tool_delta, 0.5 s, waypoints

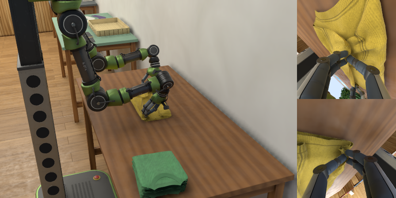R -34 845 1587, -62 79 -1, -57 -45 -69, 0, tips 0 -8 145, 12 5 146, -12 4 147. L -42 835 1891, -51 79 -35, 86 45 -23, 0, tips 0 8 145, 12 -5 147, -12 -4 147. Base. Camera 876, -1 43 90, 100 3 0

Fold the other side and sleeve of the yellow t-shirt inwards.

R500501501500500500500t500515493i500488494m500488494 L501503501500500500500t500485492i500512494m500514493 B500500500
